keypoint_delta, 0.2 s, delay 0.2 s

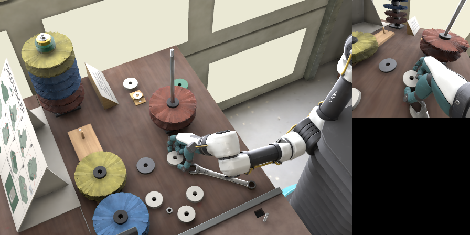R -9 1239 743, -45 86 -22, -47 -2 88, 35, tips 16 12 111, 15 82 113, 6 44 74, -10 40 66, -21 39 59. Base. Camera 1242, 0 81 59, 100 0 0

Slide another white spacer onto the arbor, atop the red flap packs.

R500502500497501506503501495t500505497i501493496m500500500r500500499l500500499 B500500500
